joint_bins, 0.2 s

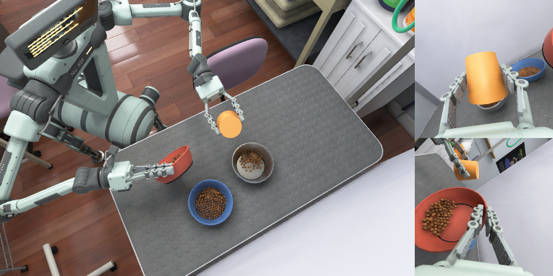R joints -7 69 16 134 -123 21 -23, 561 -243 1036, 87 49 0, 35 -62 70, 6. L joints 77 41 -73 109 22 -27 41, 680 -36 1034, 73 -68 -5, -66 -69 -31, 72. Torso joints 283. Camera 734 -392 1779, -13 35 -93, 93 37 1

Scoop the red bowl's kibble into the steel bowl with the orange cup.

181 136 85 133 111 165 170 1 114 139 142 155 115 120 145 147 128
